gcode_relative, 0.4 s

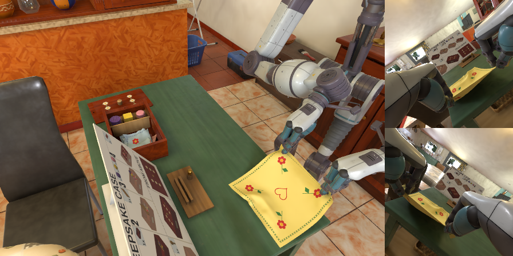R 473 105 102, 30 -3 -95, 95 -4 30, 0, tips 21 50 154, 25 67 156, 9 56 79. L 514 279 100, 29 -11 -95, -90 30 -31, 0, tips 22 -46 154, 25 -65 155, 9 -56 79. Base. Camera 1061 368 695, -44 -60 -67, -81 59 0

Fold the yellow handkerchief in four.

T1 G91 G1 X-57.4 Y10.0 Z-39.6 A0.2 B2.1 C0.0 S0.5
T2 G91 G1 X-55.2 Y9.9 Z-40.2 A0.6 B1.8 C0.0 S0.0
